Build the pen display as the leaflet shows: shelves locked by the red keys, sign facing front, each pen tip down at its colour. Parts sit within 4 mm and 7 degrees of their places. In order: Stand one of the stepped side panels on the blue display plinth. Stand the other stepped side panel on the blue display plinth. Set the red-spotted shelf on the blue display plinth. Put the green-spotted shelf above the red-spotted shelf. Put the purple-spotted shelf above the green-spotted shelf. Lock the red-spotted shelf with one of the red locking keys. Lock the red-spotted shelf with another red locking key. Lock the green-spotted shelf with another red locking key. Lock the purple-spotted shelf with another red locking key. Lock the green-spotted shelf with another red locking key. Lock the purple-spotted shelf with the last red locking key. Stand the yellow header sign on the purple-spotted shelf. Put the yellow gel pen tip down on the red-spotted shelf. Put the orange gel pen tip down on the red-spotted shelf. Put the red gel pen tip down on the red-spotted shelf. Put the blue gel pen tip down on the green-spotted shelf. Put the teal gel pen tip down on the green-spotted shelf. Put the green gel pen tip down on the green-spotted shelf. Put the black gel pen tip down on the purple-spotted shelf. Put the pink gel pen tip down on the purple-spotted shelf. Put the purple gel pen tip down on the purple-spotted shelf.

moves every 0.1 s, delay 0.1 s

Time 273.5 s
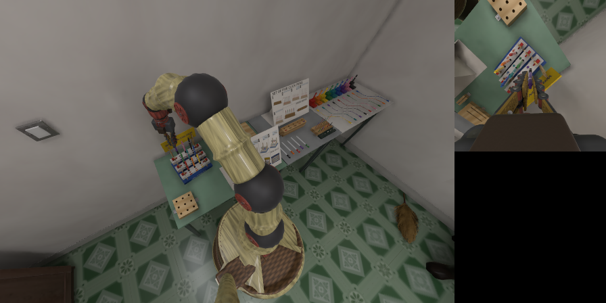C555 R424675382500600499401500510009e489554316

R501506500
hold
hold
hold
hold
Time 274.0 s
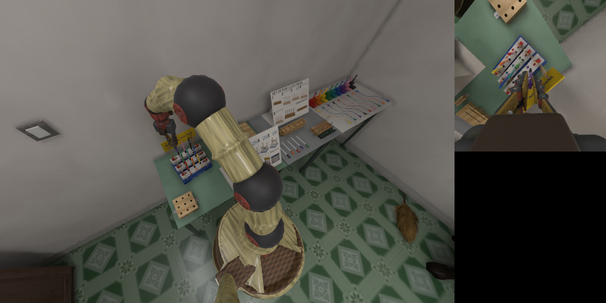C555 R424677382500600500401500510009e488554317

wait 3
R501500500
R501502500500500499500
R501504501
R500504501500500499500
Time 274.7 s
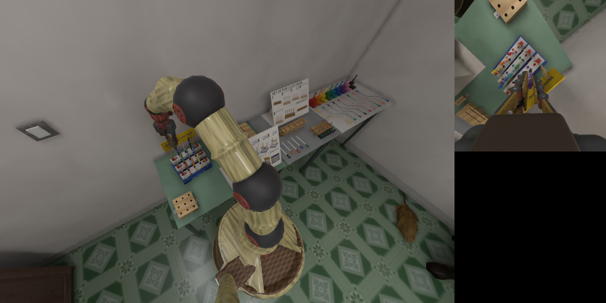C555 R424678382501600500401501510009e487555317

R501504501
R501504500
R502504499
R502504499
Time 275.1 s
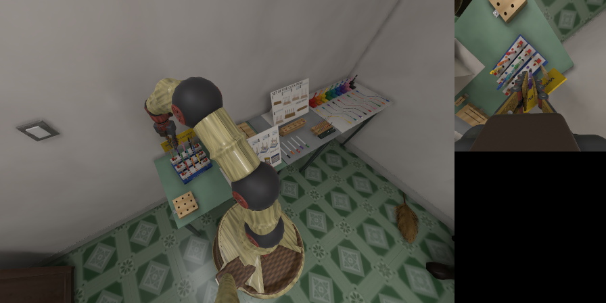C555 R424680383502600500401502510009e486556318

R502504499
R501505500
R501505500
R502504500
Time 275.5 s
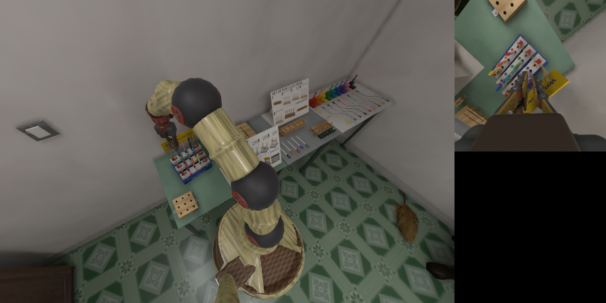C555 R424683382502600500401502510009e485557319

R502502500
R502501500
hold
hold
R501499499500500500511
